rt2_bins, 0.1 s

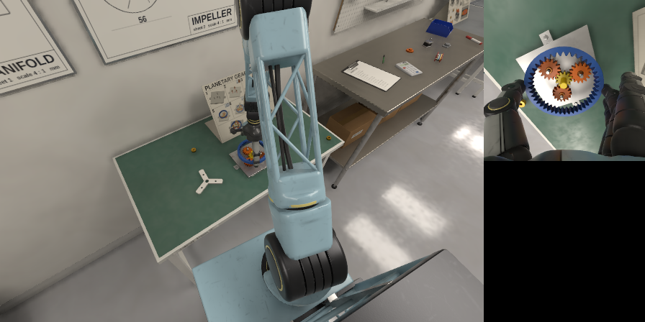R 596 -173 75, 0 0 -100, 96 -29 0, 142, tips 0 -84 176, 30 108 170, 0 81 179, -30 94 177. Camera 8 171 868, 55 -27 -79, -44 -90 0

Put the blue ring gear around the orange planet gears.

0 128 128 128 128 128 128 42 128 128 128 128 128 128 128 128 128 128 128 128
